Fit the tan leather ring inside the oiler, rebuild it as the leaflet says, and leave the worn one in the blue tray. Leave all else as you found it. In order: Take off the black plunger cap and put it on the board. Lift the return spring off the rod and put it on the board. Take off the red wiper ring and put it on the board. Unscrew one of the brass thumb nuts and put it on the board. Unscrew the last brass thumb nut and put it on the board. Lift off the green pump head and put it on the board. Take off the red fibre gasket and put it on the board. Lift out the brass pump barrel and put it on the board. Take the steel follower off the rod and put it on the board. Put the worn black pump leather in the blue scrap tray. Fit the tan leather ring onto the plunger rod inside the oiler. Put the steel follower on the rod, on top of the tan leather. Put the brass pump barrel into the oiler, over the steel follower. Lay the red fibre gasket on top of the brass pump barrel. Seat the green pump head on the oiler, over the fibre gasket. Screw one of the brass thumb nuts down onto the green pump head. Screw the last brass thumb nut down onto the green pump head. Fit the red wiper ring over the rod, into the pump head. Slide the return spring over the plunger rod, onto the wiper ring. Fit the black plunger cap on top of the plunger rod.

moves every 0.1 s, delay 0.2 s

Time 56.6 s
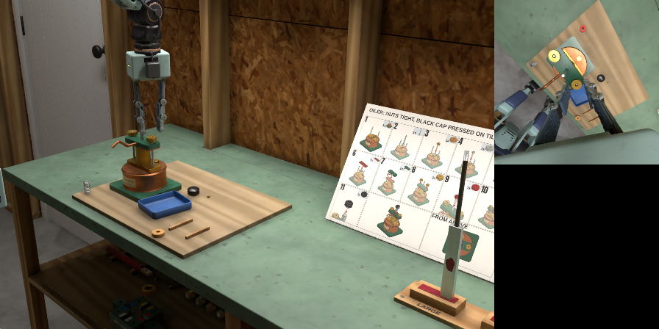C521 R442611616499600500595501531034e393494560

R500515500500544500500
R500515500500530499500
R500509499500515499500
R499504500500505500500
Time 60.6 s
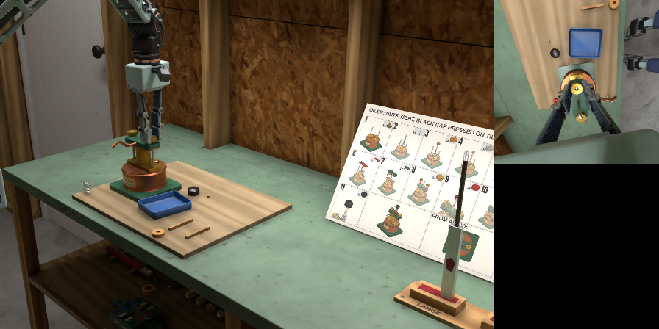C521 R442618615500600499449500414024e422504542

R501497501501446501500
R501497501502446500500
R501497501502447500500
R501497501501447500500e514514490
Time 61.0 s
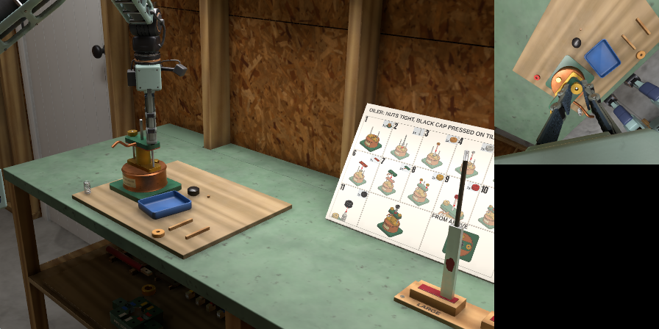C521 R442618615500600499527499404024e428509538

R501500501501450500500
R501499501501468500500
R501498501
R501498501
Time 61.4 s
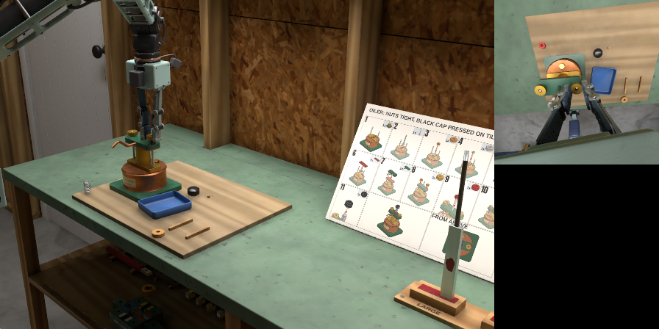C521 R442617615500600500587500451024e434514534

hold
hold
hold
R501490501
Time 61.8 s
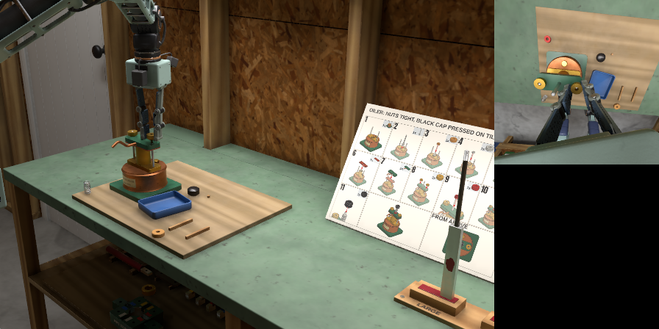C521 R442617615499600500592501460024e434515534

R501480501
R500473500
R498471499
R499474500499502500500
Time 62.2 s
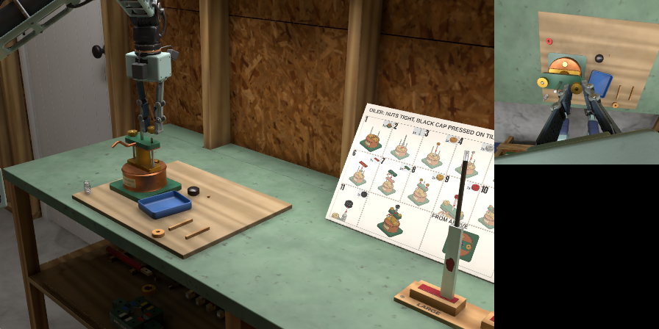C521 R442611616500600501591500460024e433513533

R499480499499507500500
R498485496499521500500
R496488493500535500500
R494492490500543500500e486483494
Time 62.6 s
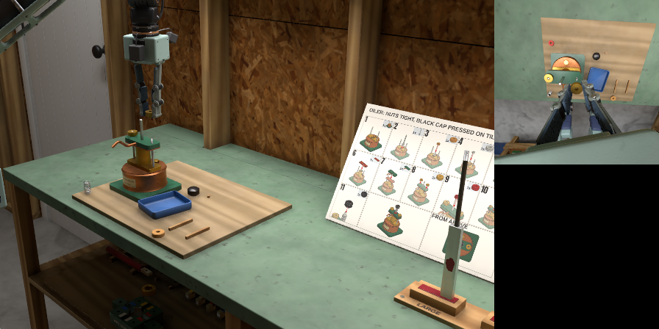C521 R442601615500600500588500452024e430508531

R492496487499548501500
R492499486499551501500
R492501487499551500500
R491504487499551500500
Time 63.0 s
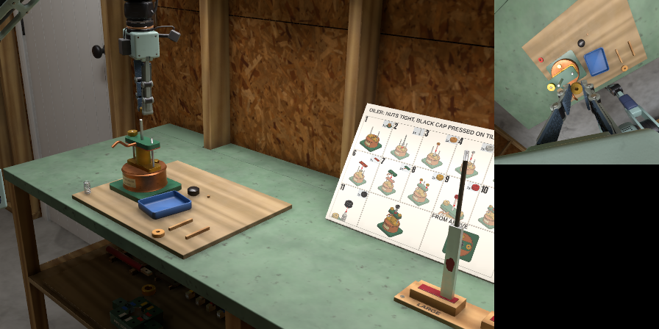C521 R439598611500600500538500407024e423500529

R492506486499551500500
R492507487499549500500
R493508488500544500500
R493510488500530500500
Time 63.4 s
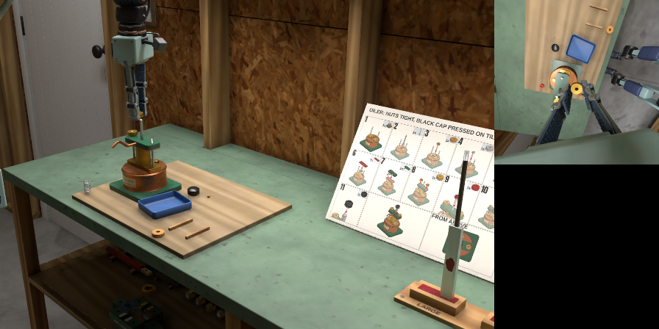C521 R436600605500600500463500407024e414492529

R492513487500516500500
R491522483
R489531480e505502497
R489539480
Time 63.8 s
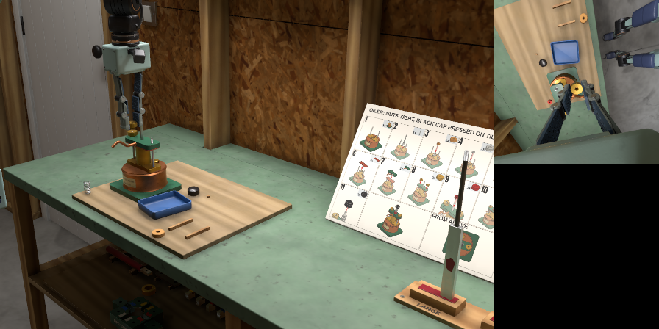C521 R432605599500600500431500428024e408488529

R489545483500500501500
R491549487
R493551489
R495551493500500499500
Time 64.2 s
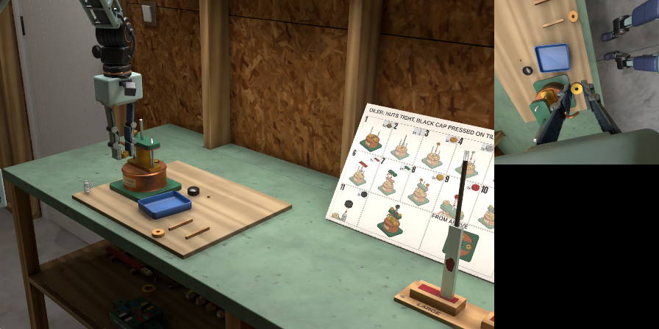C521 R428623591499600500431500428024e412490530

R496549495
R498542497
R499534498
R500523500
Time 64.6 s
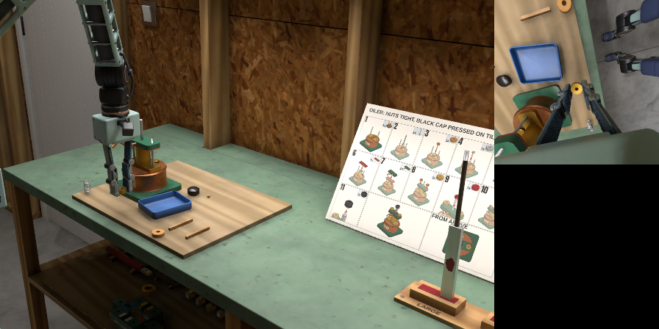C521 R426645588499600500431499428024e419500540

R500514500
R500505500
R500501500
hold
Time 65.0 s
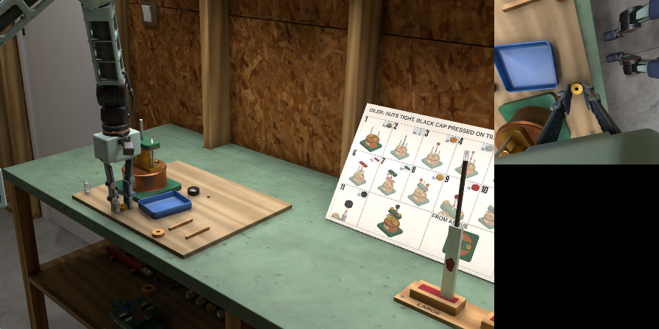C521 R426654588500600500431500428024e422506547

hold
R500501500500501500510
R500501500500501500509
hold
hold
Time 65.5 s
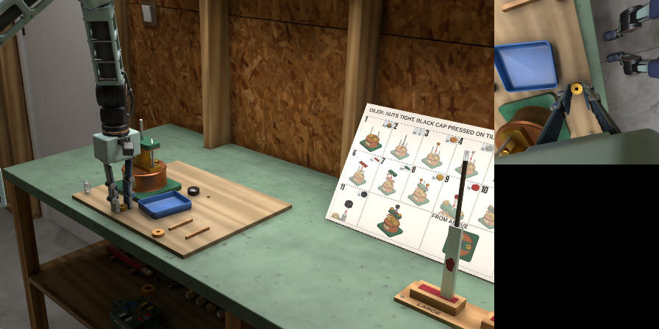C521 R426654588500600500430500428027e421506547

hold
hold
R501488500
R501474501
R500460501
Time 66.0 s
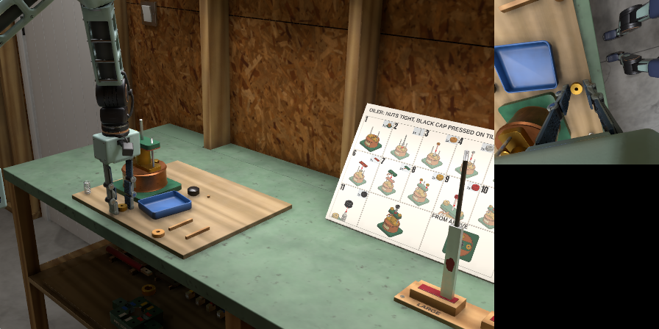C521 R426654588500600500430500429033e421506548

R500454502
R500457503500503501500e488479475
R500467504500509501500e489485483
R500473505499524501500e486486492
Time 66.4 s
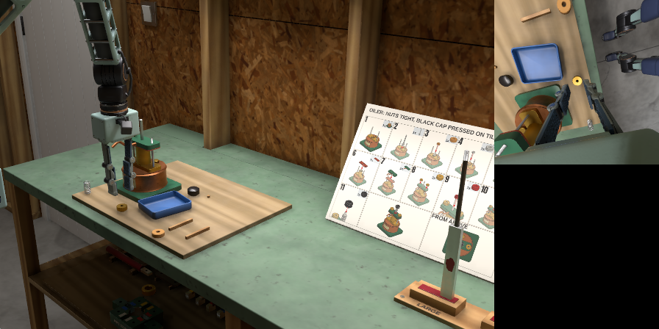C521 R426639589501600500430501429034e417497538

R500475506499538501500e481486499
R500475507499547500500e478486502
R500475508499551500500
R500476509499551500500
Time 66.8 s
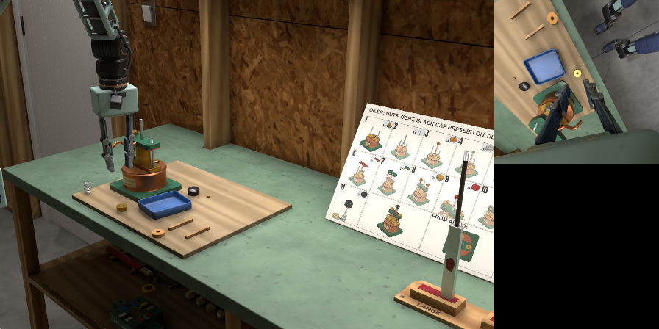C521 R426626591500600500410500456034e410490534

R500476511499552500500
R500478513500551500500
R501478514500552500500
R501479515499553500500
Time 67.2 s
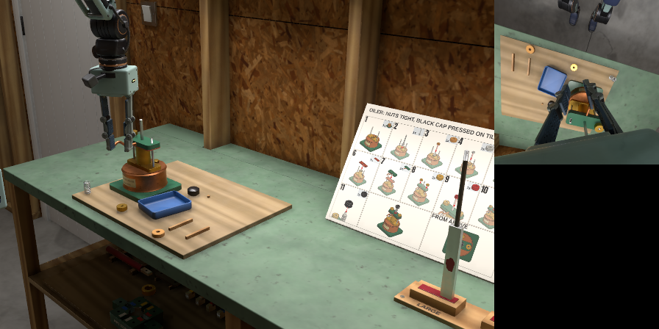C521 R426615595500600500405500532034e400485536

R501481517499552500500
R501482519500553500500
R501482520500553500500
R500485522499552500500e495502511
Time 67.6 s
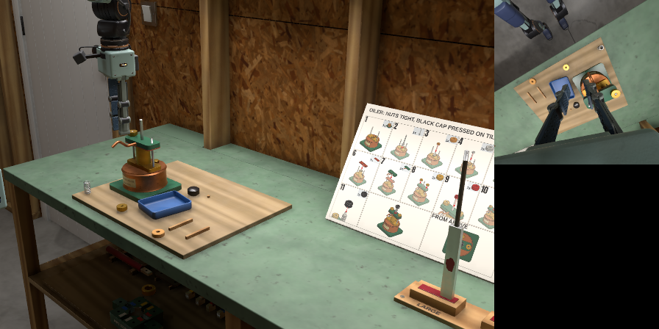C521 R426605601500600500455500589033e393483539

R500488523499552500500
R501490524499552499500
R501492525500553499500
R501496526500553500500
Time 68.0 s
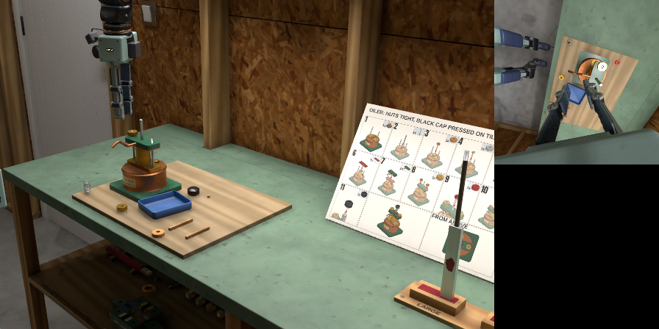C521 R426599611500600500532500595034e390484545

R501500526500552500500
R501504526500551499500
R500508524500549499500
R500513518500538500500
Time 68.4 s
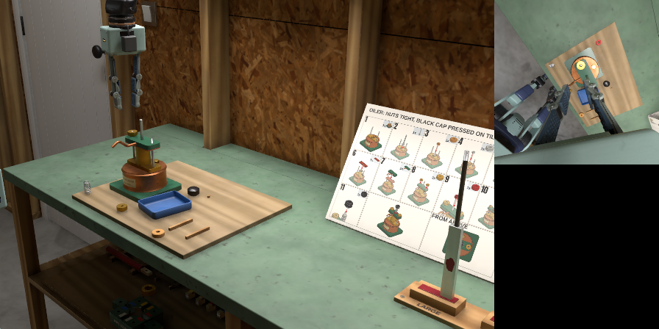C521 R427596622499600500590501544033e388488554

R501515512500526500500
R501510505500512500500
hold
hold
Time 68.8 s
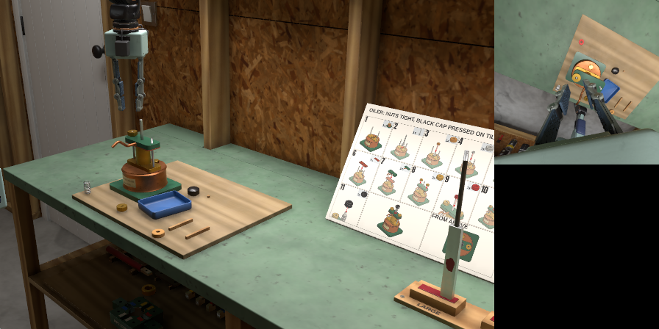C521 R427601630500600500599500489034e387493562

hold
hold
R500506501500503499500
R500511501500505499500
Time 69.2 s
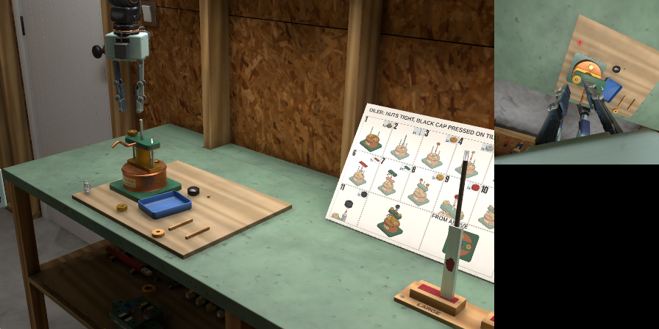C521 R427602630499600500599500486034e387493563

R500513500500508500500
R500513500500510500500
R500513500500508500500e503504503
R499514500500506500500
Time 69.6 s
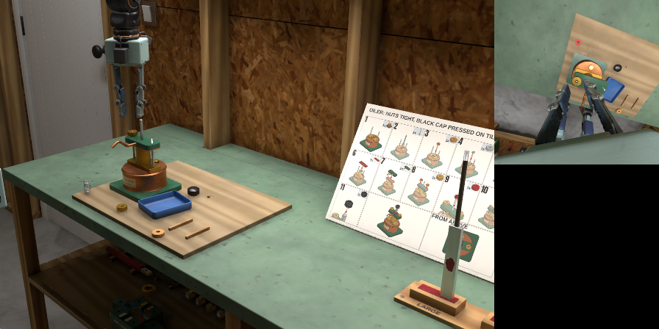C521 R427606630500600500598500479034e386495565

R500518499
R500522500
R500519500e498508509
R500513500e496505508
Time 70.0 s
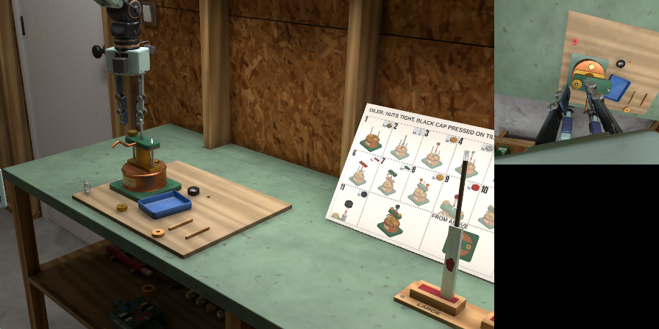C521 R427612630500600500595500470034e388497567

R499506500e497502504
R500502500
hold
hold
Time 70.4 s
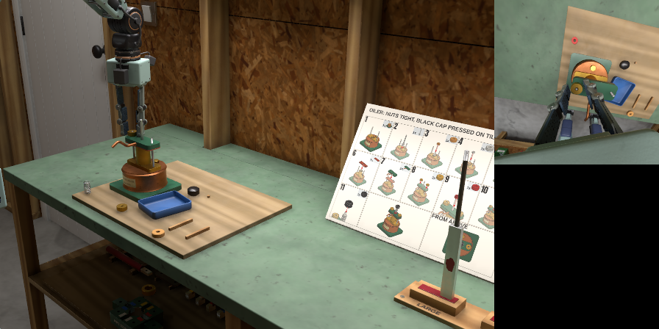C521 R427618630500600500595500470034e387499570

R500500500500500500466
hold
hold
hold
hold
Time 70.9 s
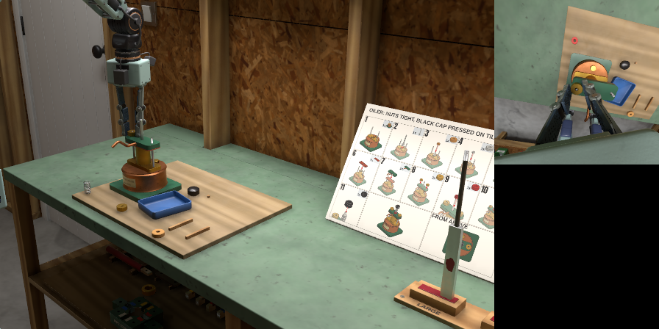C521 R427618630500600500595500470026e387499570

hold
R500500500500488500500
R500500500500467500500
R500499500501452500500
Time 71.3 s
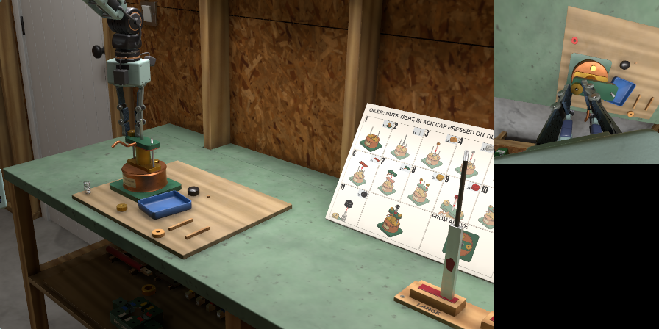C521 R427618630500600500595500470025e387499570

R500499500501446501500
R501499500501447501500
R501499500501447501500
R501499500501446501500
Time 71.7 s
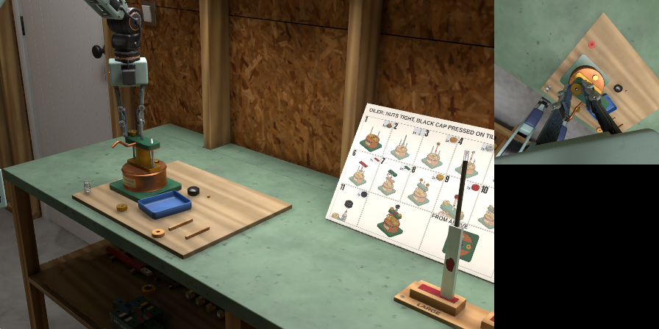C521 R427618630500600500595500532025e391499567

R501499500501445500500
R501499501501446500500e517502490
R501499501501447500500
R501499501501447501500
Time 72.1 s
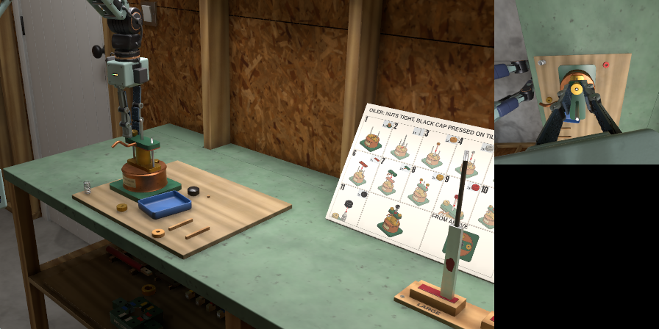C521 R427619630500600500542500591025e397499564

R501499501501447501500
R501499501502445501500
R501498501502447500500
R501498502502447500500
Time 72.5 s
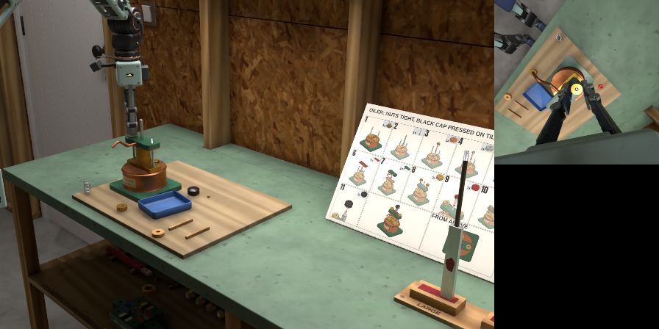C521 R427619630500600499464501593025e404501561

R501498502501446501500e518507491
R501498502501447501500
R501498502501446501500
R501498502502446501500
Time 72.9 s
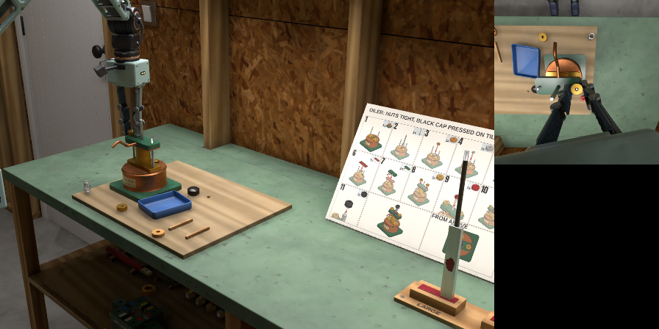C521 R427619630500600499408501539025e410503557

R501498502502447501500
R501498502501446501500e517510491
R501498502501446500500
R501497502501446500500
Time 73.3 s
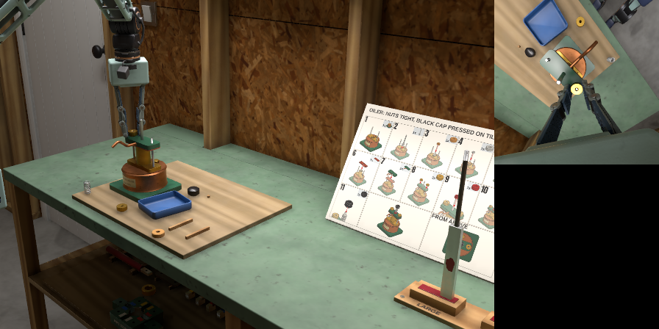C521 R427619630500600500408500460025e416506554

R501497502501445500500
R501497502501446500500e516513492
R501497502501447501500
R501497502502446501500
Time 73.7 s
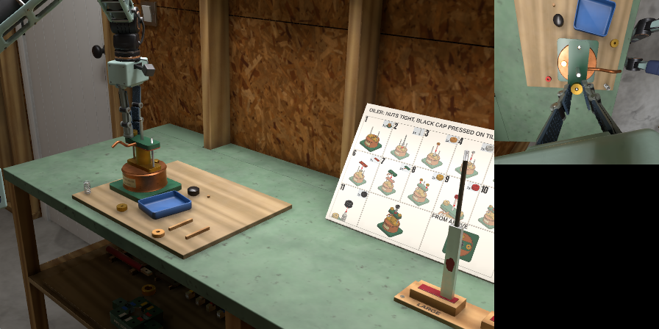C521 R427619630500600499466499406025e422510551

R501497502502446500500
R501497501502447500500
R501497501501446500500
R501497501501446500500e512514494
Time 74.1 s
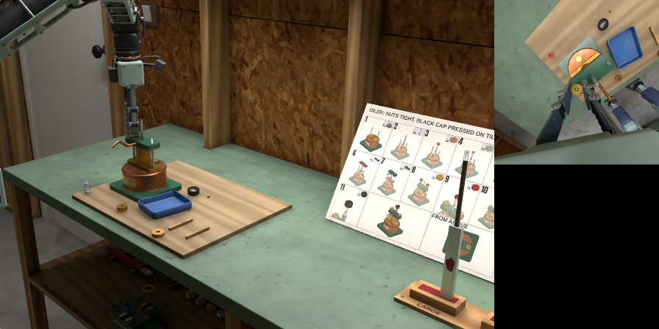C521 R427619630500600499544499410025e428516549

R501497501501446500500
R502497501501459500500
R502497501501479501500
hold
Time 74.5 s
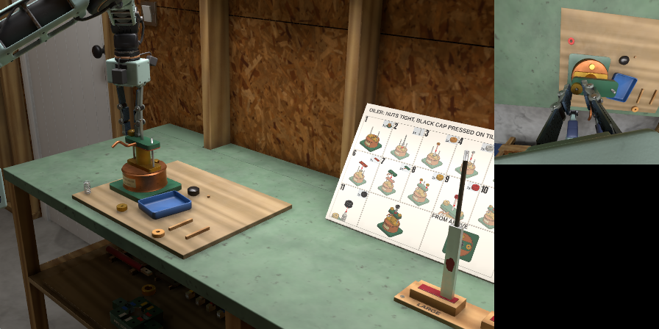C521 R427619630500600499595499470025e433522547

hold
R502497501501501500510
R502497501501501500508
hold
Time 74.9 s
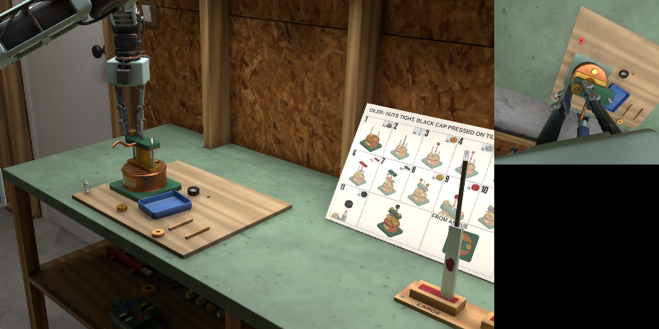C521 R427619630500600500599500488025e434523546

R499500499499500500500
R499499500499502500500
R499492500500511500500
R499485500500523500500
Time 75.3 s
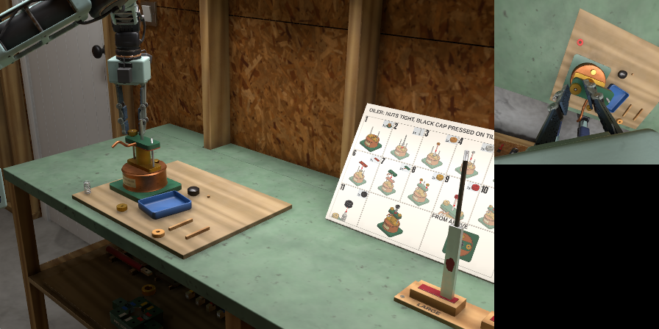C521 R427618630500600500599500488033e434523546

R500485499500538500500e491485499
R499489500499551500500e490485501
R500494500499557501500
R500498501500558500500
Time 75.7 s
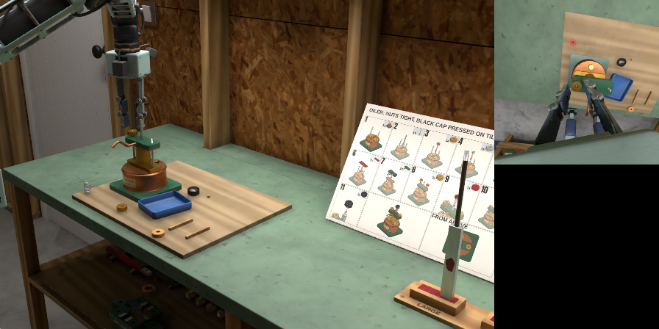C521 R427613630500600500590500455033e431518546

R500500500499557500500
R499500500499557500500
R500500500500559500500e487488505
R500500500500558500500
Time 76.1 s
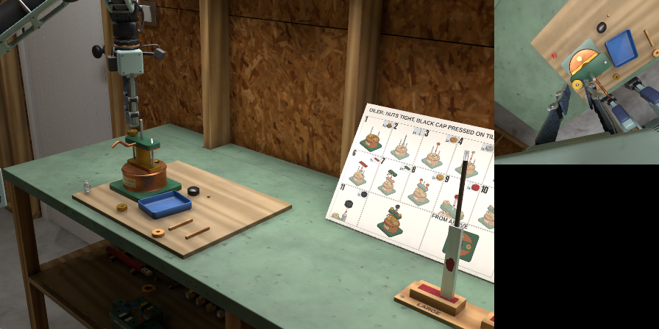C521 R427612630500600500526500403033e425511548

R500500500499558500500
R500500500499557500500
R500500500500557500500
R500500499499558500500e486492505
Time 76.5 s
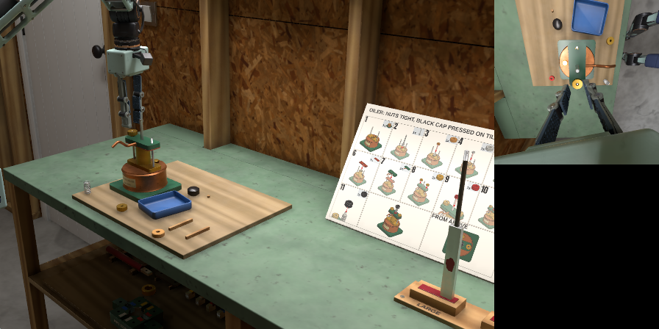C521 R427612630500600500441500419033e419506550

R499500500499559500500
R500500500499559500500
R500500500500557500500
R500500500500557500500
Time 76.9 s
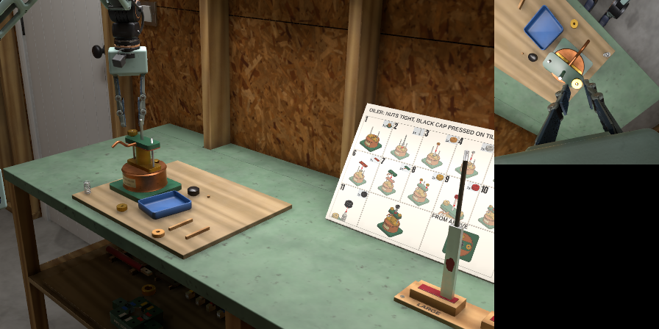C521 R427612630500600500400500492033e412502553

R500500500499557500500e487495507
R500500500499558500500
R500500500499558500500
R499500500499557500500
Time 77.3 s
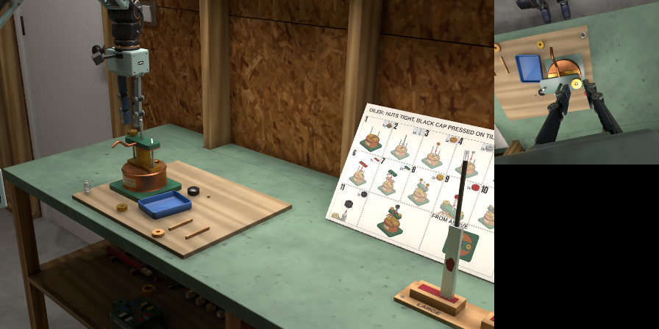C521 R427612630500600500429500571033e406499556

R500500500499558499500
R500500500499558499500
R500500500500558500500e488497506
R500500500500558500500
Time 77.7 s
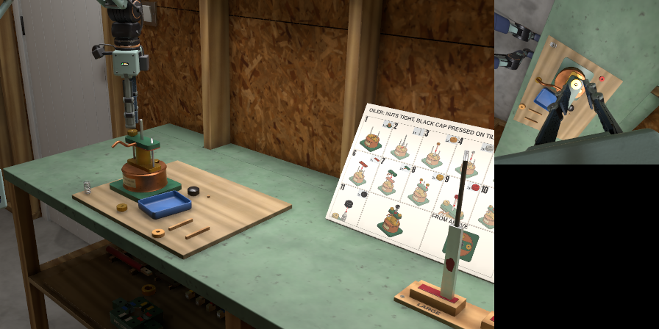C521 R427612630500600500508500600033e399497560

R500500499499557500500
R499501500499558500500
R500506500499557499500
R501511499499557499500e490505510
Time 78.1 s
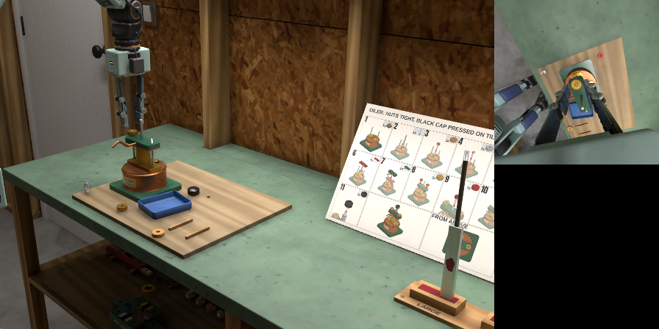C521 R427612630500600500582500557033e393496563

R500514500499544500500e495506509
R500515500500531500500e493507511
R500510500500516500500e493504508
Re497501503
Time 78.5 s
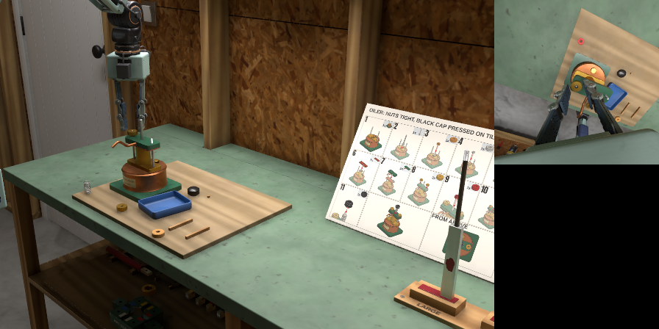C521 R427615630500600500599500483033e389498567

hold
hold
R500501500500500500467
hold
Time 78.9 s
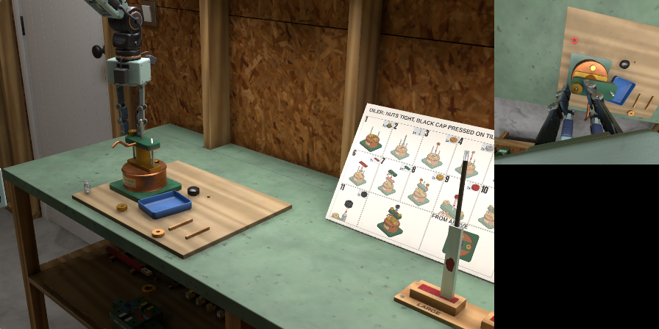C521 R427618630500600500595500469033e387499570

R500500500
hold
hold
hold
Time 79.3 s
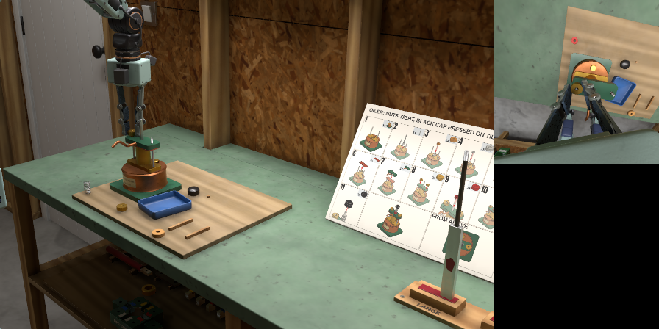C521 R427618630499600500595501469025e387499570

R500500500500496499500
R500500500500478500500
R500499500501458500500
R500499500501448501500
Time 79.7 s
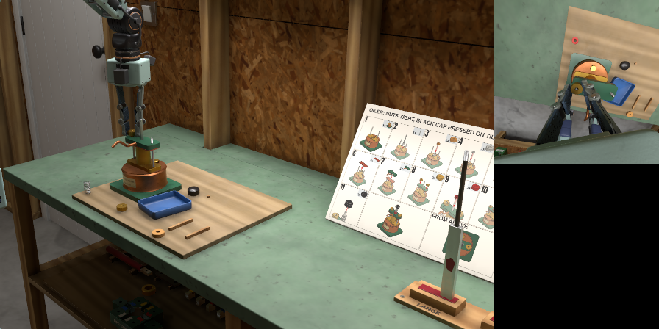C521 R427618630500600500597500475025e387499570

R500499500501447501500
R501499500501446501500
R501499500501447501500e517501490
R501499500501447500500
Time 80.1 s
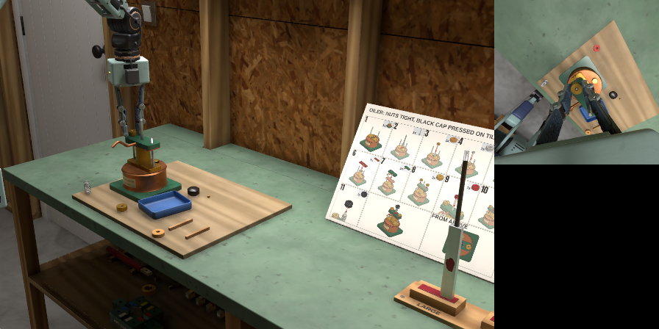C521 R427618630500600500587500550024e392499567

R501499501501447500500
R501499501501447500500
R501499501501445501500
R501499501501446501500e518504491
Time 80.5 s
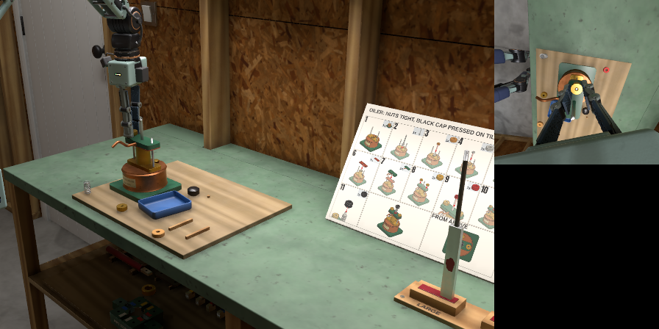C521 R427618630500600500525500597024e398499563

R501498501501446500500
R501498501501447500500
R501498501501446500500
R501498502502447501500
